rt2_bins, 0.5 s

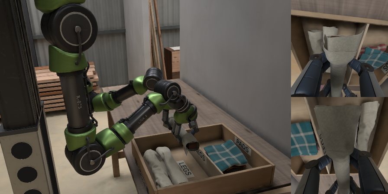R 460 -103 155, 4 10 -99, -100 0 -4, 1, tips 0 -10 143, 12 7 145, -12 10 145. L 457 10 155, 3 -10 -99, 100 -1 3, 0, tips 0 10 143, 12 -4 145, -12 -5 145. Base. Camera 90 -961 685, 23 91 -35, 96 -26 -4

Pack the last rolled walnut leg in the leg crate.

0 128 128 128 128 128 128 255 128 128 128 128 128 128 128 128 128 128 128 128 128 128 128 255 128 128 128 128 128 128 128 128 128 128 119 128
